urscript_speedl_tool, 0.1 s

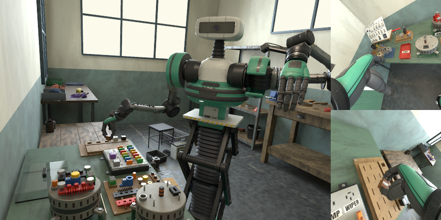R -296 461 1245, -3 100 2, -89 -4 45, 22, tips 16 30 124, 23 66 125, 6 66 125, -10 42 56, -22 42 51. L 370 115 690, 0 100 0, 49 0 87, 96, tips 15 12 123, 21 -106 124, 4 -106 125, -13 -107 122, -28 -104 102. Base. Camera 554, 1 22 97, 100 -6 0

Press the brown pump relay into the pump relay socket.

speedl(in_tool([0.077, -0.063, -0.001, -0.03, 0.01, -0.67]), a=5) # right
rq_move(237) # right
set_thumb([0.000, 0.000, 0.000]) # right
set_index([0.000, 0.000, 0.000]) # right
set_middle([0.000, 0.000, 0.000]) # right
set_ring([0.000, 0.000, 0.000]) # right
set_little([0.000, 0.000, 0.000]) # right
speedl(in_tool([0.000, 0.000, 0.000, 0.00, 0.00, 0.00]), a=5) # left
rq_move(0) # left
set_thumb([0.000, 0.000, 0.000]) # left
set_index([0.000, 0.000, 0.000]) # left
set_middle([0.000, 0.000, 0.000]) # left
set_ring([0.000, 0.000, 0.000]) # left
set_little([0.000, 0.000, 0.000]) # left
set_base([0.000, 0.000, 0.00])
